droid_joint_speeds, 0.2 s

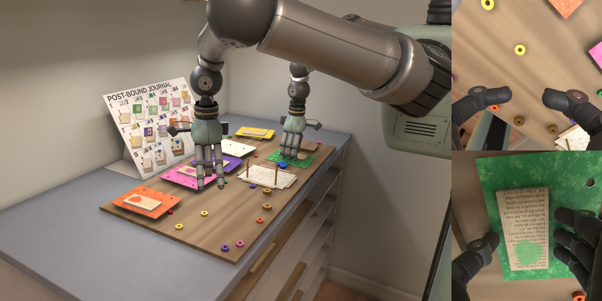R joints 106 42 -124 120 -65 -1 75, 439 -213 893, 0 0 -100, 0 100 0, 56, tips 0 -38 145, 23 36 147, 0 36 147, -23 36 147. L joints 119 47 -123 111 -74 14 -81, 499 278 993, 0 1 -100, 63 -77 -1, 28, tips 0 24 129, 23 -102 129, 0 -22 131, -23 -103 129. Torso joints 749. Base. Camera 49 948 1373, 47 -80 -37, -86 -51 1

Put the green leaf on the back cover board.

[0.00, -0.05, -0.01, 0.01, -0.02, -0.05, 0.01, 0.62, 0.000, 0.028, 0.000, 0.000, -0.025, 0.004, 0.000, -0.027, -0.001, 0.000, -0.026, 0.000, 0.00, 0.00, 0.00, 0.00, 0.00, 0.00, 0.00, 0.78, 0.000, 0.000, 0.000, 0.000, 0.000, 0.000, 0.000, 0.000, 0.000, 0.000, 0.000, 0.000, 0.000, 0.000, 0.000, 0.00]
